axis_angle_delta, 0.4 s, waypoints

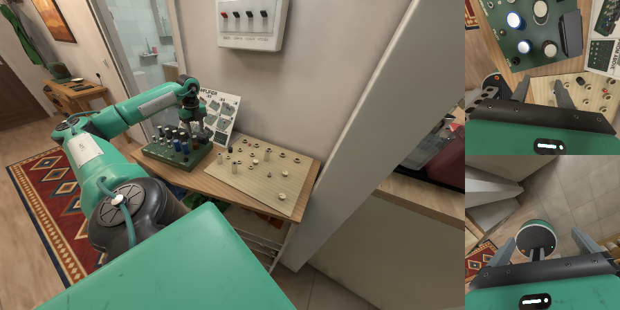R 551 -186 251, 0 0 -100, 0 -100 0, 110. L 358 667 179, 1 1 -100, 100 3 1, 48. Base. Head 52 40. Camera 106 69 566, 47 60 -64, 79 -62 0

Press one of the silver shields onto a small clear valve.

right position: 0.0 0.0 -0.1; rotation: 0.84 -0.53 -0.06 0.1
left position: 5.7 -7.9 -4.9; rotation: -0.89 -0.20 0.41 0.7
base: 0.0 0.0 0.0
